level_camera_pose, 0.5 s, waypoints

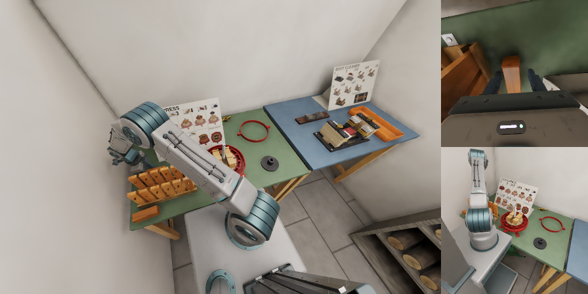R -385 725 378, 20 98 1, -25 4 97, 58. Base. Camera 763, 0 80 60, 100 0 0
R404681345520598501475504597058 B500500500

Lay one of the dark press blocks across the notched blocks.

R404682345520598501475504597018
